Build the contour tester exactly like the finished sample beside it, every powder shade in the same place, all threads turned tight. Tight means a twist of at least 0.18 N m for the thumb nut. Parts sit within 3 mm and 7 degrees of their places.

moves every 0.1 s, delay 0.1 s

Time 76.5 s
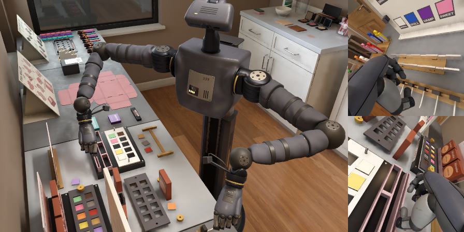C534 R411738521501600500531500405021t516522606i517572607m506544574r490540566l479539559e414655615 L540715411500600500541500591010t517471606i517435608m506456574r490460566l478461559e629657453

R477508457499503501500
R477510458500503501500
R478514460500503500500
R481518463499503500500
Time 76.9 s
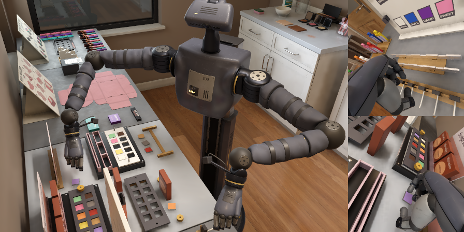C534 R401742502501600500526500403021t516522606i517572607m506544574r490540566l478539560e409658595 L540715410500600500541500591010t517471606i517435608m506456574r490460566l478461559e629657453

R487521475499503501500
R493521488
R498513497
hold
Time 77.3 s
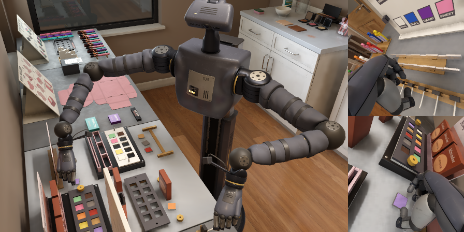C534 R396751492501600500523500403021t516522606i517572607m506544574r490540566l478539560e409665582 L540715410500600500541500591010t517471606i517435608m506456574r490460566l478461559e629657453

hold
hold
R500504500501500500500t500498500i500503500
R500508500e500500494
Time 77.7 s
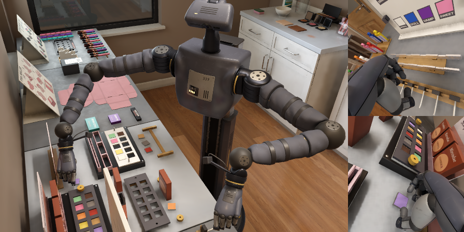C534 R396751492500600499523499403021t516522606i517572607m506544574r490540566l478539560e410666582 L540715410500600500541500591010t517471606i517435608m506456574r490460566l478461559e629657453

R500512500
R499513501
R500509501
hold
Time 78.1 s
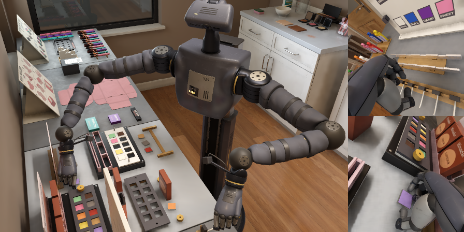C534 R396757493500600500523500403025t516520606i517575607m506544574r490540566l478539560e410668579 L540715410500600500541500591010t517471606i517435608m506456574r490460566l478461559e629657453

hold
Rt500503500i500497501
Rt501508501i501492501
Rt500501500i500498500m500500499r500500499l500500499
Rt500503499i500497499m500500497r500500497l501500497
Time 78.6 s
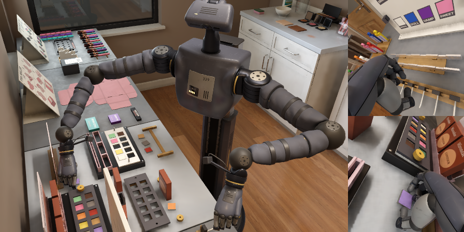C534 R396756492500600500523500403020t517523606i517571607m506544574r490540566l478539560e410668579 L540715410500600500541500591010t517471606i517435608m506456574r490460566l478461559e629657453

hold
Rt500503499m500500497r500500497l501501497
R500499500i500497500m500500497r500500497
R501490501m500500497r500500497l500500498
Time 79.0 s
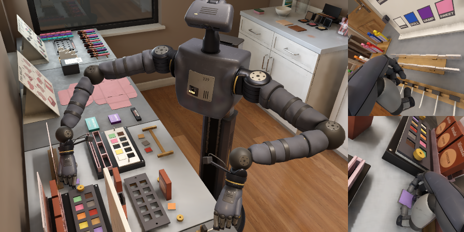C534 R396757493500600500523500403017t517525606i517569607m506544571r490540563l479539556e410668579 L540715410500600500541500591010t517471606i517435608m506456574r490460566l478461559e629657453

R504479502500499501500t501503500m500500497r500500497l500500498
R514470508500497501500i501497499m500500497l500500498
R526466516500497500500t501504500i501496499m500500497r500501498l500501498
R535470522500497499500t500504499m500501498
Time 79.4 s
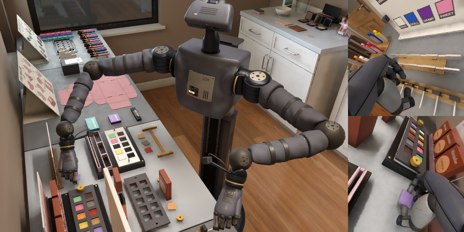C534 R398749494499600500525500403016t517525606i517569607m506544567r490540559l479540554e409663584 L540715410500600500541500591010t517471606i517435608m506456574r490460566l478461559e629657453

R540477525500496499500r500501499l500501499e500479529
R542485526500496500500r500501499
R544489527501496500500
R545493528501496499500
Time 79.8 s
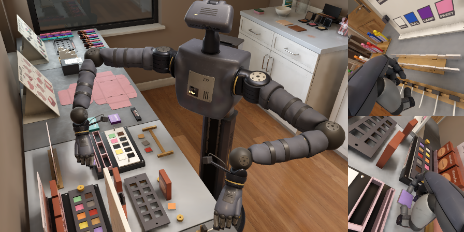C534 R415738505499600500530500405016t517526606i518569607m506545565r490542558l478541552e409654597 L540715410500600500541500591010t517471606i517435608m506456574r490460566l478461559e629658453

R545497528500497499500
R545500528500497500500
R544504528501496500500
R543510526501496499500e504503512
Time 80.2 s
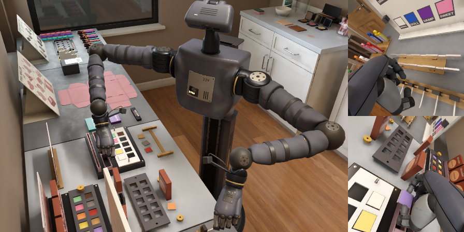C534 R435736517499600500535500406016t517526606i518569607m506545565r490542558l478541552e412653609 L540714410500600500541500591010t517471606i517435608m506456574r490460566l478461559e629658453

R539515524500497499500e503504505
R526520517500497500500
R513521509
R505513502
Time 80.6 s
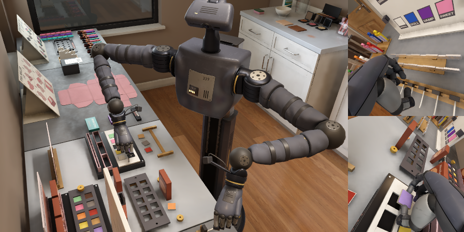C534 R451743527499600500539501408016t517526606i518569607m506545565r490542558l478541552e413655612 L540714410500600500541500591010t517471606i517435608m506456574r490460566l478461559e629657453

R501505500
hold
hold
R499501500
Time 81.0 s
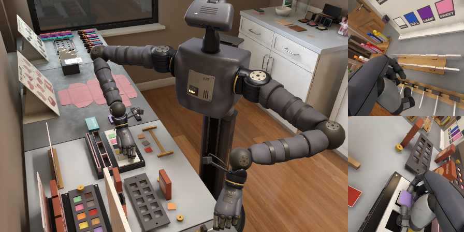C534 R453746528499600500540501408016t517526606i518569607m506545565r490542558l478541552e412657611 L540715410500600500541500591010t517471606i517435608m506456574r490460566l478461559e629657453

R498502500499501499500
R499503500
R499504500
R500502500
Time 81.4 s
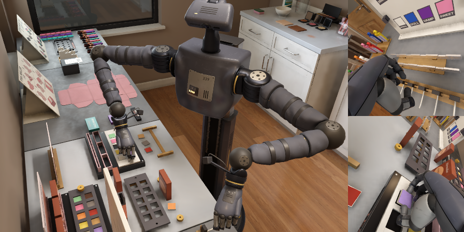C534 R452747528500600500539500408016t517526606i518569607m506545565r490542558l478541552e413657611 L540715410500600500541500591010t517471606i517435608m506456574r490460566l478461559e629657453

hold
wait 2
Rt500502500i500498500
Rt500499500i500499500
Rt500498500i500502500
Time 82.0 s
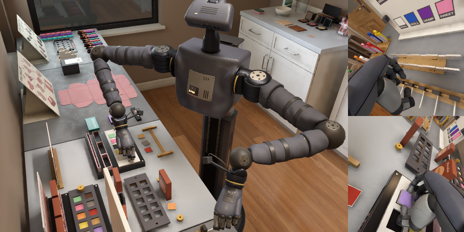C534 R452748528500600500539499408016t517526606i518568607m506545565r490542558l478541552e413657611 L540715410500600500541500591010t517471606i517435608m506456574r490460566l478461559e629657453

Rt500497500i500503500
hold
hold
R500498500
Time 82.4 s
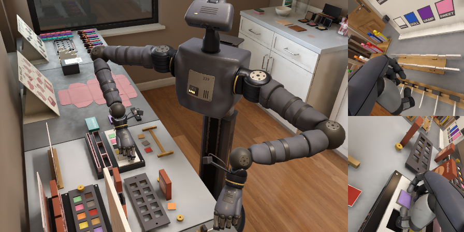C534 R452748528500600500539499408021t517523606i517571607m506545565r490542558l478541552e413657611 L540715410500600500541500591010t517471606i517435608m506456574r490460566l478461559e629657453

R500495500i500501500
R502491498m500499503r500500502l500500502
R506488493500502500500m500499505r500499504l500500503
R513487485500503500500i499500500m500500506l500500503
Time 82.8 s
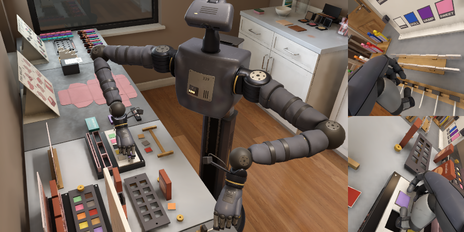C534 R453745527500600499539499408021t517522607i517572607m506544565r490542558l478541553e413657611 L540715410500600500541500591010t517471606i517435608m506456574r490460566l478461559e629657453

R522486474500504500500m500500506l501498505
R527487467500505500500r500500502
R529490466500506500500e493512454
R526495470500505500500m500500501r500500502l500500501
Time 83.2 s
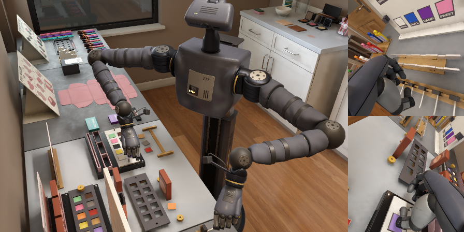C534 R461740517500600500533500406021t517522607i517572607m506544573r490541562l479539558e410660600 L540714410500600500541500591010t517471606i517435608m506456574r490460566l478461559e629657453

R520500478500504500500r500500502l500500501
R512502487
Rr500500502
hold
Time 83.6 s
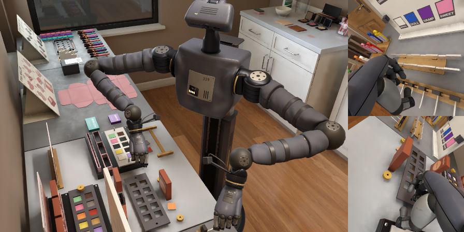C534 R470739507500600500528500404021t517522607i517572607m506544574r490541565l479539559e409665585 L540715410500600500541500591010t517471606i517435608m506456574r490460566l478461559e629657453

hold
hold
Rt500499501i500501502m500500501
Rt501495508i500508511m499501512
Rt502483516i501521517m498514535
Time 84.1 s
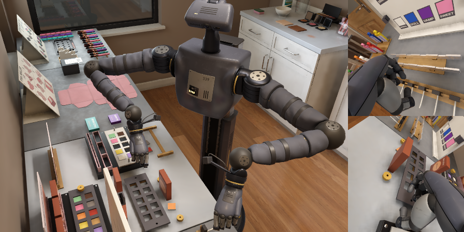C534 R470739507500600500528500404022t517522607i517572608m506544574r490541566l479539560e409665585 L540715410500600500541500591010t517471606i517435608m506456574r490460566l478461559e629657453

Rt500473515i505528513m499537546
Rt499473507m501557535
Rt498484500i506507500m502545514
Rt498493499i503504499m501526501
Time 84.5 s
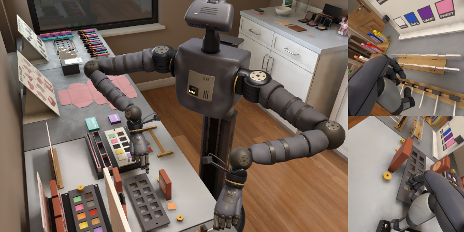C534 R470739507500600500528500404082t517494624i520602625m505580624r490541566l479539560e409665585 L540715410500600500541500591010t517471606i517435608m506456574r490460566l478461559e629657453

hold
hold
hold
R501490499500494500500t499508501i500492501m500491500
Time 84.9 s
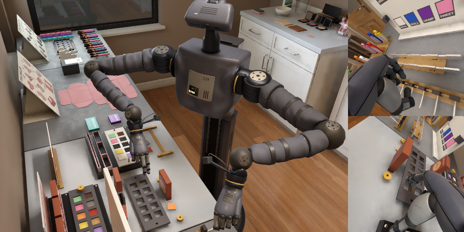C534 R470739507500600500528500404096t516488623i523606624m506606625r490541566l479539560e409665585 L540715410500600500541500591010t517471606i517435608m506456574r490460566l478461559e629657453

R502481497500487500500t499516501i500488501m500488500
R506479494500481500500t500515501i500487500m500488500
R509481490500475500500t500512500i500488500m500488500
R512484486500473500500t500513500i500487500m500488500
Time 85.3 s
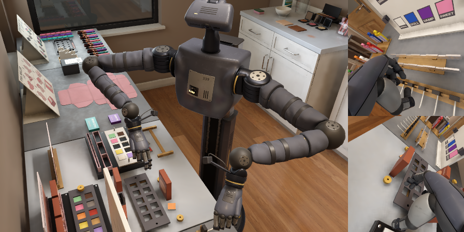C534 R471732506500600500544500410077t515502624i523593625m506594625r490541566l479539560e408658583 L540714411500600500541500591010t517471606i517435608m506456574r490460566l478461559e629657453

R513486484500473500500t500513500i500487500m500488500
R514489484500473500500t500501500i500498500m500496500
R514490483500473500500t500504500i500499500m500498500r500500499l500500499
R514491483500472500500t500501500i500497500m500497500r500499500l501500500
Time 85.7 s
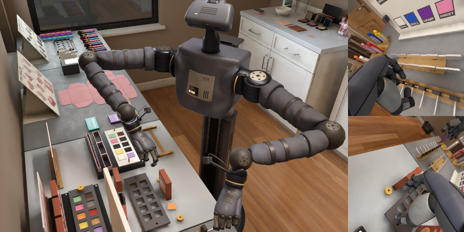C534 R477726499500600500577500436051t515514624i523580625m506581625r490541566l479539560e410648569 L540715410500600500541500591010t517471606i517435608m506456574r490460566l478461559e629657453

R515493483501472500500t500504500m500495500l501500500
R516494483500472499500t500499500i500499500m500498500l500500501
R516494483500472499500t500505500i500498500m500498500r500500499l500500499e514508465
R516495482500473500500t500502500m500498500r499500500l499500500
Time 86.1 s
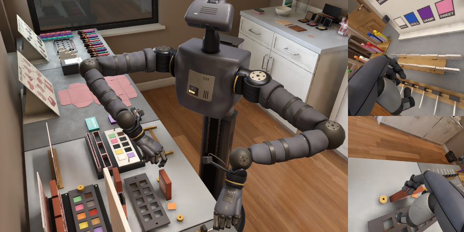C534 R482723492499600500595501468047t515516624i523577625m506577625r490540566l479539559e414651555 L540715410500600500541500591010t517471606i517435608m506456574r490460566l478461559e629657453

R516496481500473500500t500503500
R516499482500473500500t500500499m501500500r500500501l500500501
R515501483499474500500t500499500m501500500l501500500
R512506486499478500500t500499500e524507470
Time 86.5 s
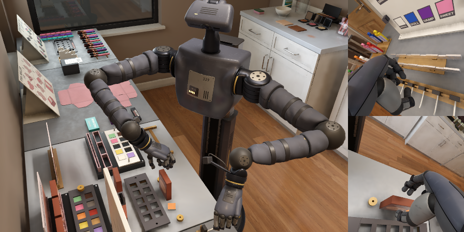C534 R490721483500600500599500515042t515519624i523576625m506576625r490540566l478539560e423655538 L540715410500600500541500591010t517471606i517435608m506456574r490460566l478461559e629657453

R508510491500484500500e520505477
R504508496500491501500e510504490
Re503502497
hold
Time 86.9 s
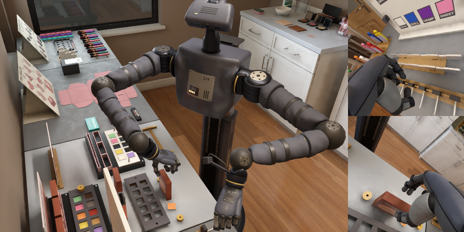C534 R494724478500600500592500539043t515518624i523576625m507576625r490540566l479539560e431658528 L540715410500600500541500591010t517471606i517435608m506456574r490460566l478461559e629657453

hold
R499509500
R499518500
R500520500
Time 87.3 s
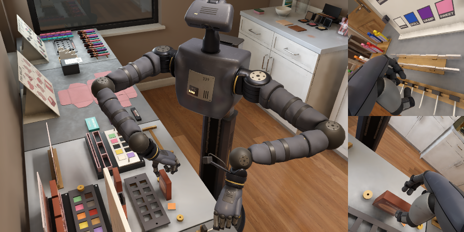C534 R494726478500600500592500540043t515518624i523576625m507576625r490540566l479539560e431659528 L540715410500600500541500591010t517471606i517435608m506456574r490460566l478461559e629657453

R500517500
R500510500
hold
hold
